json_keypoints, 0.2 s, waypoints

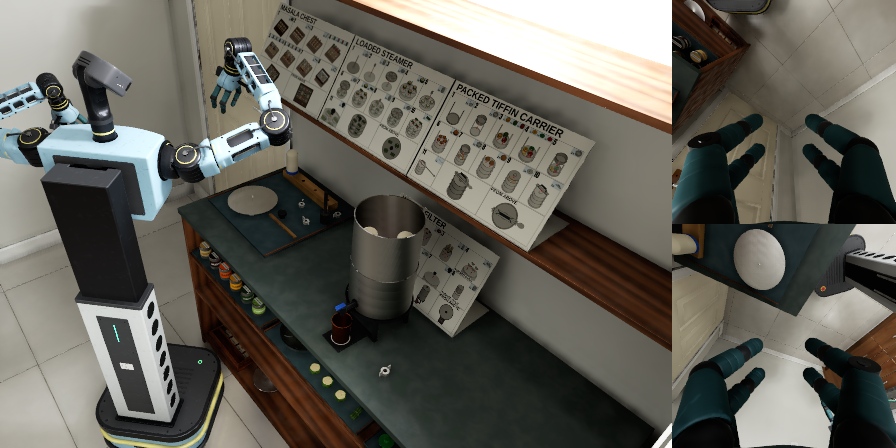R 432 -236 481, 10 32 -94, -96 28 0, 43, tips 19 -29 130, 19 30 131, -19 29 131, -19 -30 131. L 381 311 332, 29 0 -96, -1 100 0, 43, tips 19 29 131, 19 -30 131, -19 -29 130, -19 29 131. Base. Camera -1218 -784 1317, 78 6 -62, 12 -99 5
{"right": {"points": [420.4, -273.7, 594.0, 461.9, -244.6, 480.8, 401.9, -226.9, 480.6], "thumb": [18.8, -29.2, 130.4], "index": [18.6, 29.5, 130.5], "middle": [-18.6, 29.4, 130.5], "ring": [-18.6, -29.7, 130.9]}, "left": {"points": [345.6, 311.3, 447.2, 380.7, 342.9, 332.5, 381.0, 280.0, 332.5], "thumb": [19.0, 29.4, 130.6], "index": [18.6, -29.7, 130.9], "middle": [-18.6, -29.3, 130.5], "ring": [-18.6, 29.4, 130.6]}, "base": [0.0, 0.0, 0.000]}

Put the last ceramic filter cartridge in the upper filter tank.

{"right": {"points": [420.2, -271.8, 594.4, 461.9, -242.9, 481.2, 401.6, -225.0, 481.0], "thumb": [18.8, -29.4, 130.4], "index": [18.6, 29.8, 130.5], "middle": [-18.6, 29.7, 130.6]}, "left": {"points": [345.5, 313.0, 446.8, 380.5, 344.6, 332.1, 380.9, 281.4, 332.1], "thumb": [19.0, 28.8, 130.6], "index": [18.6, -29.2, 131.0], "middle": [-18.6, -29.2, 130.5], "ring": [-18.6, 29.7, 130.6]}, "base": [40.9, 37.4, 0.039]}
